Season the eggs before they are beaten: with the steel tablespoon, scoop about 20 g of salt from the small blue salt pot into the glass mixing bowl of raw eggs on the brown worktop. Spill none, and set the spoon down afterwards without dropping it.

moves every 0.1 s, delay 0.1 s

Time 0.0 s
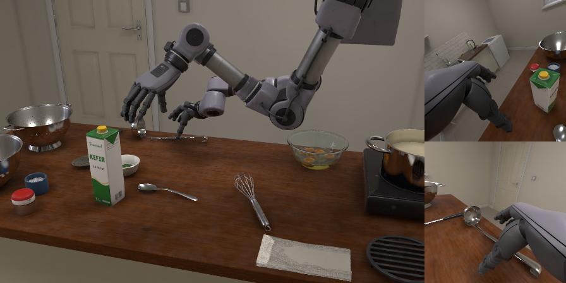C524 R466660643443582509477474594096t515488623i526605624m505606625r484606622l460602603e580606611 L458601523479598506574512566096t515512623i526395624m505394625r484394622l460398603e552604535

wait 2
Rr501490501l500498501
Rr504458494l505476507
Rr505437467l511447495
Rr504449447l512440467
Rr501477457l507461453
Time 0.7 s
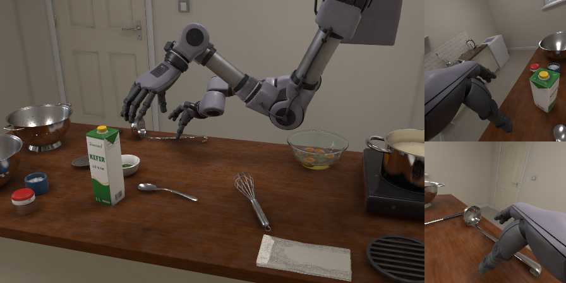C524 R466660643443582509477474594096t515488623i526605624m505606625r488563614l466575610e580606611 L458601523479598506574512566096t515512623i526395624m505394625r484394622l460398603e552604535

Rr500496479l502489466
Rr500499493l499501485
Rr500500495l500501494
R501497502t500503501i500497501m500496500r500501496
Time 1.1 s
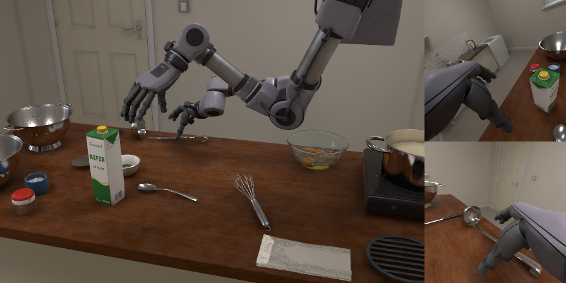C524 R466660643443582509477474594096t515488623i526605624m505606625r489539570l473537563e580606611 L458601523479598506574512566096t515512623i526395624m505394625r484394622l460398603e552604535

R504491504t500507501i499493501m500493500l500500498
R508483509t500510501i499490501m500490500
R511475513t500511501i499490500m500489500
R512470516t500510500i499490500m500489500
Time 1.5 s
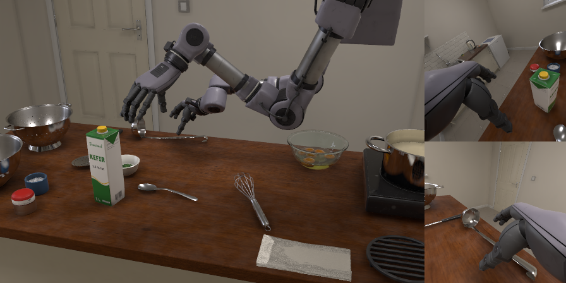C524 R468656645444582509477474594089t515495624i525598626m505599625r489540566l473538560e582607611 L458601523479598506574512566096t515512623i526395624m505394625r484394622l460398603e552604535

R513470516t500511500i499490500m500489500
R510475513t500511500i499490500m500489500
R507483508t500511500i499490500m500489500
R504491504t500511500i499490500m500489500
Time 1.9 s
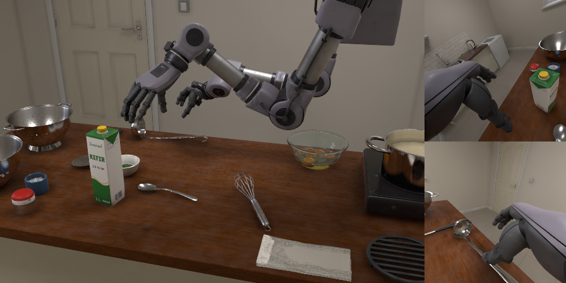C524 R473644651444582509477474594066t515506625i524587626m505587625r489540566l473538560e589609615 L458601523479598506574512566096t515512623i526395624m505394625r484394622l460398603e552604535

Rt500510500i499489500m500489500
Rt500509500i499489500m500489500
Rt500509500i499494500m500495500
Rt500503500i500495500m500495500
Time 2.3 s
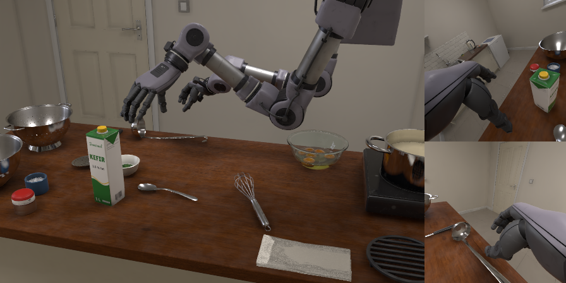C524 R474641652444582509477474594040t515519625i523574626m505573625r489540566l473538560e590609616 L458601523479598506574512566096t515512623i526395624m505394625r484394622l460398603e552604535

R499500501t500504500
R499498503502500501500t500503499i500496499m500497499
R499494508504499503500t501510497i500494498m500495498r500500498l500500498
R499490512507497505500t500501500i500499500m500499500r500499500l500500499
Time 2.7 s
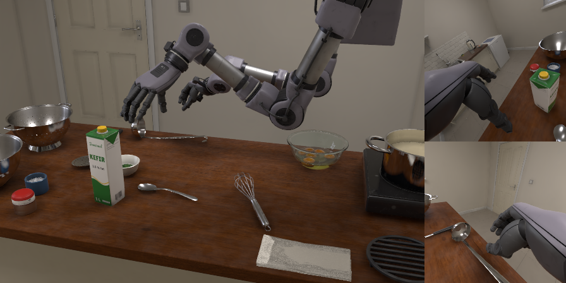C524 R474641653443582509477474594027t515525625i522567626m505567625r489540566l473538560e590609616 L458601523479598506574512566096t515512623i526395624m505394625r484394622l460398603e552604535

R498485517510496507500i500502501m500501501r500500501l500500501
R498481520513495509500i500503501r500500501l500500501
R497476521516493511500
R498472519519491511500
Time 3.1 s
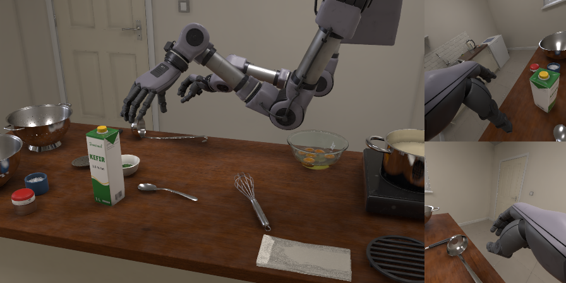C524 R473634660434574517475458587024t515527624i522566626m505566625r489540566l473538560e593610621 L458601523479598506574512566096t515512623i526395624m505394625r484394622l460398603e552604535

R499469515521488511500
R500466510522484512500
R502467504524481511500
R505470496525478509500
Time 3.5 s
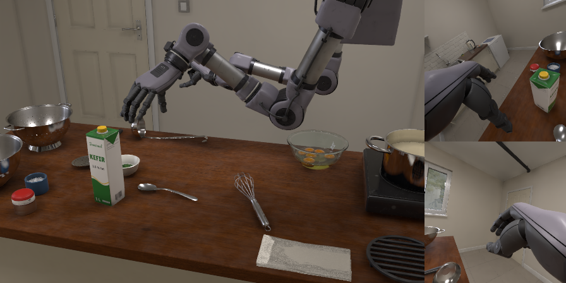C524 R471620667419555523471430565024t515527624i522566626m505566625r489540566l473538560e599610629 L458601523479598506574512566096t515512623i526395624m505394625r484394622l460398603e552604535

R507475487525474506500
R512481480526471503500
R517490475526469499500
R524501471526467495500
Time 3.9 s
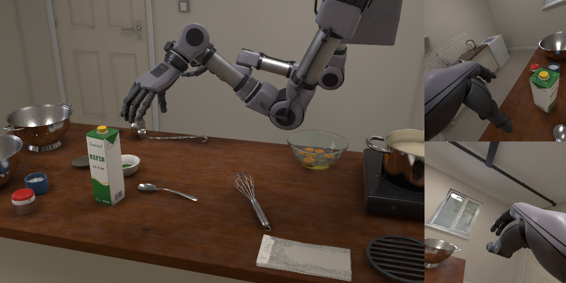C524 R474609662409540508463410521025t515527624i522566626m505566625r489540566l473538560e608609641 L458601523479598506574512566096t515512623i526395624m505394625r484394622l460398603e552604535

R530512471525467490500
R537523476525467485500
R545531482525468481500
R552536491524470478500
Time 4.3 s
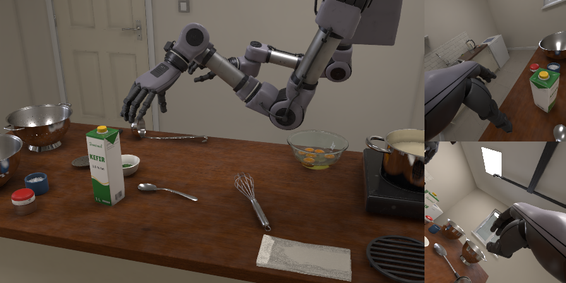C524 R487614649417554483454418466025t515527624i522566626m505566625r489540566l473538560e617604652 L458601523479598506574512566096t515512623i526395624m505394625r484394622l460398603e552604535

R558538501524472474500
R561536512524475472500
R563532521523479471500
R562525528522483471500
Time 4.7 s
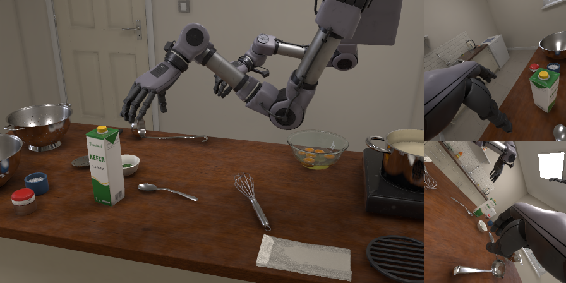C524 R513631649451585481455457422025t515527624i522566626m505566625r489540566l473538560e625597664 L458601523479598506574512566096t515512623i526395624m505394625r484394622l460398603e552604535

R560518533522486471500
R556510536521489473500
R552504537520491475500
R546498535518493477500
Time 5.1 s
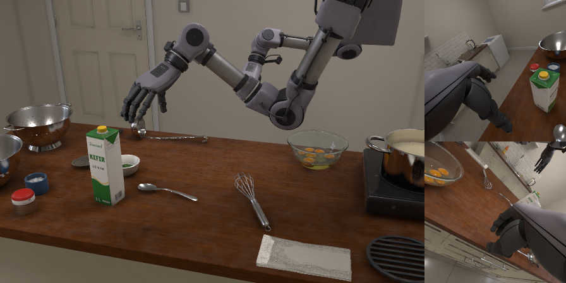C524 R537639661487599502464497407025t515527624i522566626m505566625r489540566l473538560e630589674 L458601523479598506574512566096t515512623i526395624m505394625r484394622l460398603e552604535

R538494531516495481500
R532491527514497484500
R525491522511498487500
R518493516509499490500
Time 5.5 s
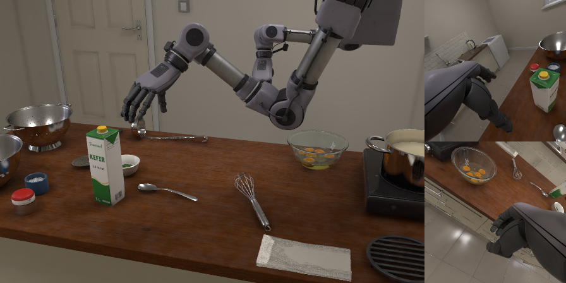C524 R559638678518594530478533408025t515527624i522566626m505566625r489540566l473538560e632583680 L458601523479598506574512566096t515512623i526395624m505394625r484394622l460398603e552604535

R511495510506499493500
R505498504
hold
hold
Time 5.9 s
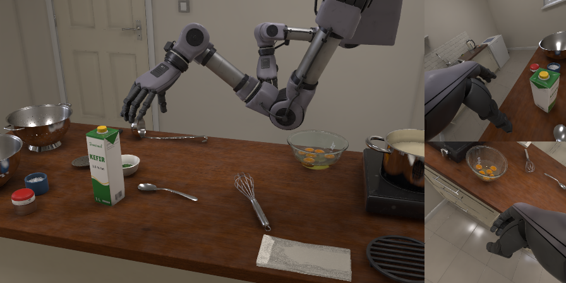C524 R564635684526588539483544412025t515527624i522566626m505566625r489540566l473538560e632581681 L458601523479598506574512566096t515512623i526395624m505394625r484394622l460398603e552604535

hold
hold
B500498504
B501495510
B503492517
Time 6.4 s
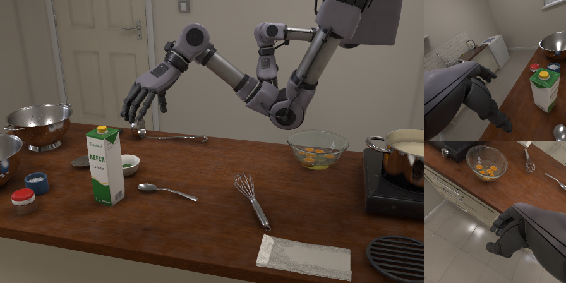C524 R564635684526588539484544412025t515527624i522566626m505566625r489540566l473538560e632581681 L458601523479598506574512566096t515512623i526395624m505394625r484394622l460398603e553604535

B504489524
B505485531
B505482538
R500499501 B506480543
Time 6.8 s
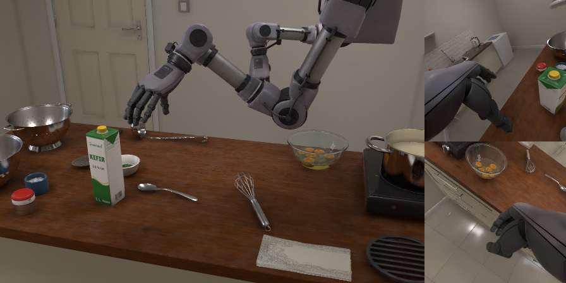C524 R557635685524588540489544411025t515527624i522566626m505566625r489540566l473538560e623582688 L460601519478597505570512570096t515512623i526395624m505394625r484394622l460398603e554604537

B508477550
B509474556
B510472561
B510470564
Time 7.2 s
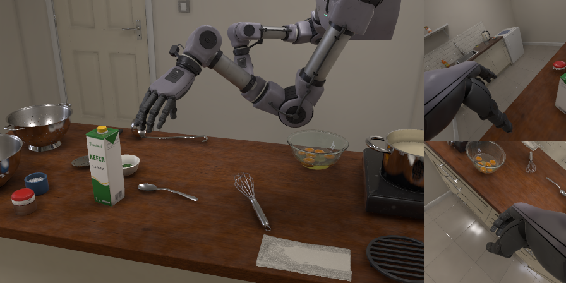C524 R540635688518588543501544410025t515527624i522566626m505566625r489540566l473538560e604581700 L467601509478597502560512579096t515512623i526395624m505394625r484394622l460398603e558604541

B511468569
B512466572
B513464577
B513464579
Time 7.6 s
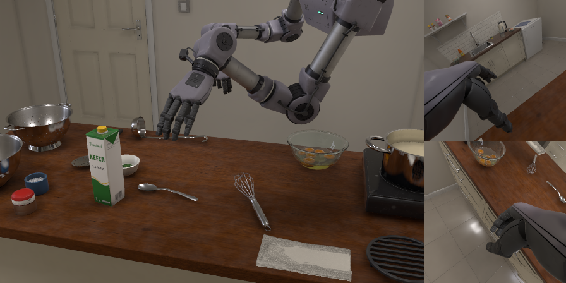C524 R511635686508588546522544413025t515527624i522566626m505566625r489540566l473538560e574581712 L482601496478597497540512591096t515512623i526395624m505394625r484394622l460398603e562604547

B514463582
B514462582
B514461583
B514462583
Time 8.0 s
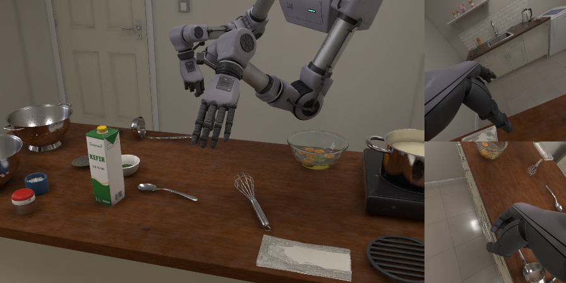C524 R482635677496588547543544421025t515527624i522566626m505566625r489540566l473538560e536582718 L500601485479597492516512598096t515512623i526395624m505394625r484394622l460398603e566604554

B514462582
B514463580
B514463580
B513464578
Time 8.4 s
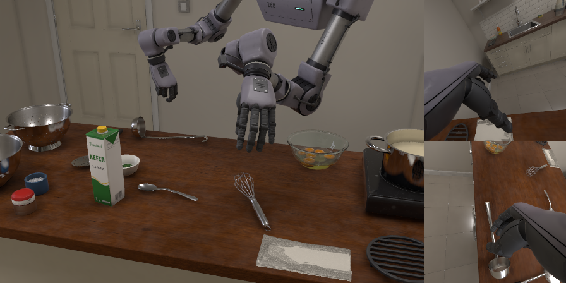C524 R454635661485588545561544434025t515527624i522566626m505566625r489540566l473538560e497582714 L520601480482597487491512599096t515512623i526395624m505394625r484394622l460398603e567604563

B512465575
B512467572
B511468570
B511470565
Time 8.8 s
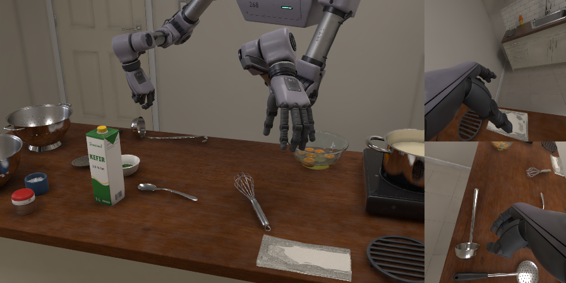C524 R436635644476588541573544448025t515527624i522566626m505566625r489540566l473538560e464581702 L537601479485597484472512595096t515512623i526395624m505394625r484394622l460398603e566604571

B510472560
B508475553
B507477549
B506481541
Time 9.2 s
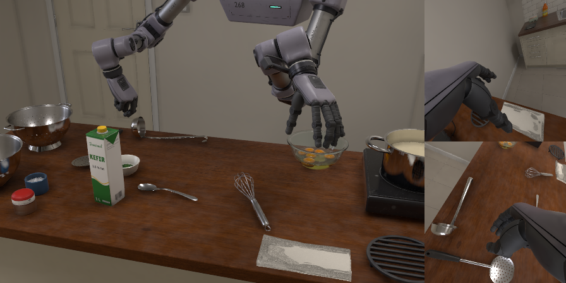C524 R421635621468588534583544465025t515527624i522566626m505566625r489540566l473538560e439581687 L555601482489597481452512587096t515512623i526395624m505394625r484394622l460398603e564604577

B506483536
B504486530
B503489523
B502493515
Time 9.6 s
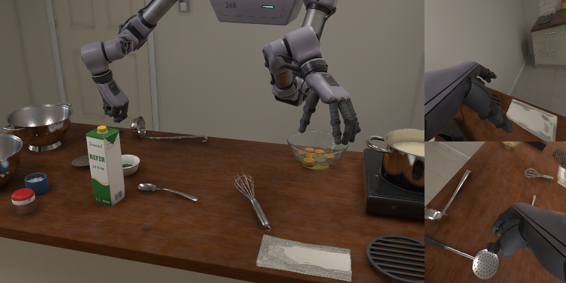C524 R416635610465588531586544473025t515527624i522566626m505566625r489540566l473538560e426581676 L563601485491597480443512581096t515512623i526395624m505394625r484394622l460398603e562604581

B501496508
B500499504
B498499506
B494498512
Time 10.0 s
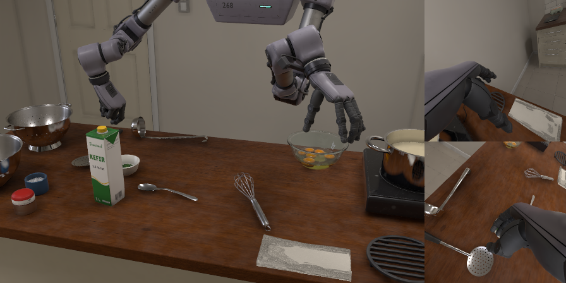C524 R414635605463588529587544477025t515527624i522566626m505566625r489540566l473538560e422581672 L566601487492598479440512579096t515512623i526395624m505394625r484394622l460398603e561604582

B490496520
B487495527
B485494534
B482492540
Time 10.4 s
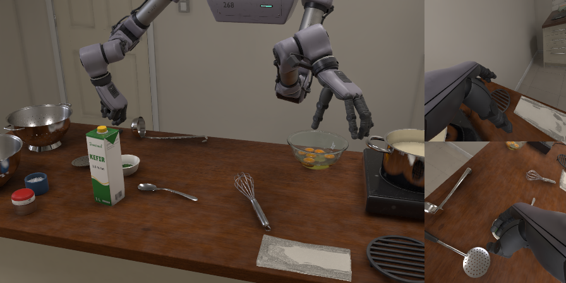C524 R416635603462588528588544481025t515527624i522566626m505566625r489540566l473538560e420581670 L573601491493598479436512576096t515512623i526395624m505394625r484394622l460398603e564604587

B479491546
B476490553
B474488558
B472487562
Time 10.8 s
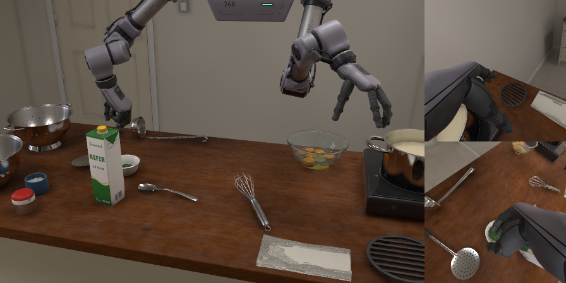C524 R421635595458588522590544494025t515527624i522566626m505566625r489540566l473538560e415581663 L593601509496598478426512566096t515512623i526395624m505394625r484394622l460398603e569604601

B471487566
B469486570
B467485575
B465484578
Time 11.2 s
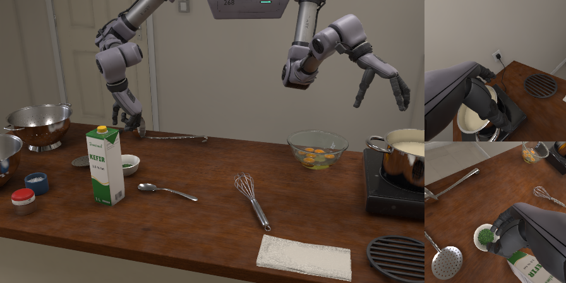C524 R429635587455588513589544512025t515527624i522566626m505566625r489540566l473538560e410581652 L615601537501597478414512550096t515512623i526395624m505394625r484394622l460398603e574604623

B464483581
B464483581
B463483583
B463483582
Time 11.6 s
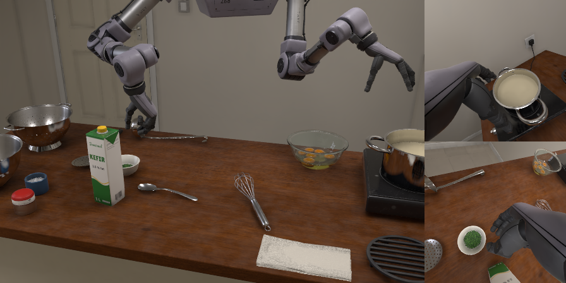C524 R441635579453588502583544534025t515527624i522566626m505566625r489540566l473538560e407582638 L634601576506597478404512527096t515512623i526395624m505394625r484394622l460398603e573604649

B462482585
B463482583
B463483583
B464484580
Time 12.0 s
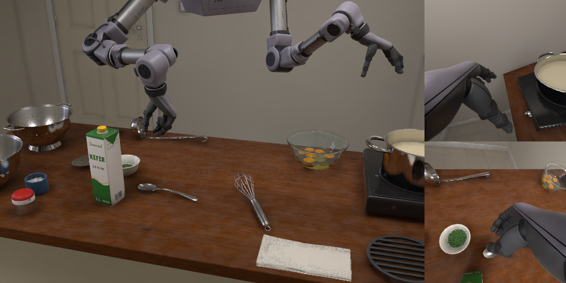C524 R455635575454588490572544554025t515527624i522566626m505566625r489540566l473538560e408582623 L643601620511597481401512502096t515512623i526395624m505394625r484394622l460398603e565604676

B466484576
B467485573
B469486570
B470486568
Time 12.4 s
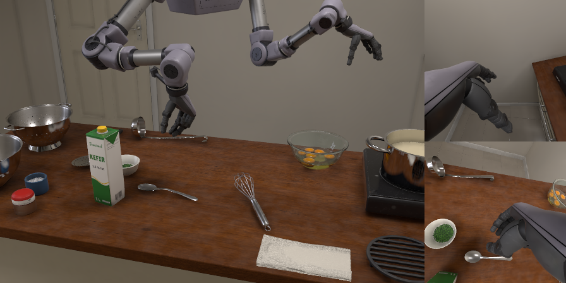C524 R469635574458588479558544569025t515527624i522566626m505566625r489540566l473538560e411582610 L640601662515597484403512479096t515512623i526395624m505394625r484394622l460398603e552604698

B472487562
B474489558
B477490552
B479491546
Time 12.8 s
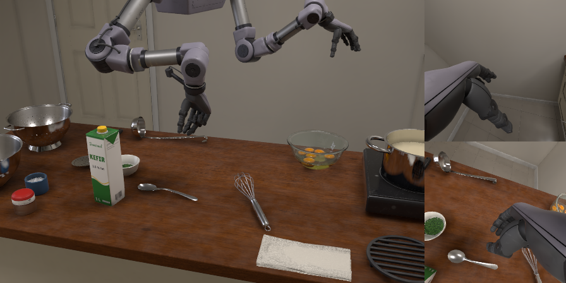C524 R480635576463588471543544579025t515527624i522566626m505566625r489540566l473538560e417581599 L631601695518597487409512460096t515512623i526395624m505394625r484394622l460398603e538604713

B482493539
B485494533
B488495526
B491496520
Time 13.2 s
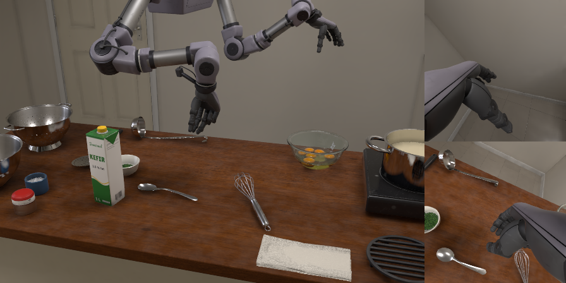C524 R487635578466588467533544584025t515527624i522566626m505566625r489540566l473538560e421581594 L622601716520597490415512449096t515512623i526395624m505394625r484394622l460398603e527604721

B494498513
B497499506
hold
hold
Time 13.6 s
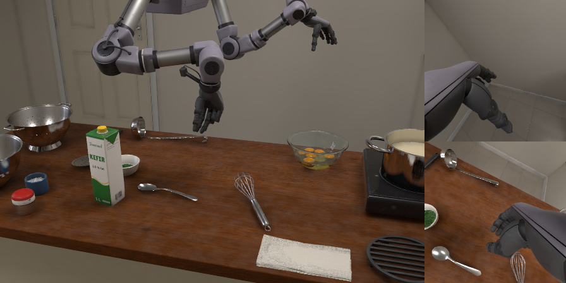C524 R490635579468588466529544585025t515527624i522566626m505566625r489540566l473538560e423581592 L618601722520597491417512446096t515512623i526395624m505394625r484394622l460398603e523604724

hold
hold
hold
R498504496
R495510491
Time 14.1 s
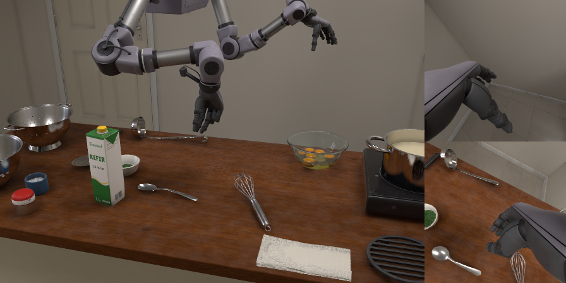C524 R489635579468588466529544585025t515527624i522566626m505566625r489540566l473538560e423581592 L619601722520598491417512446096t515512623i526395624m505394625r484394622l460398603e523604724

R491518484500501500500
R488525477
R484532471500501500500
R482536468
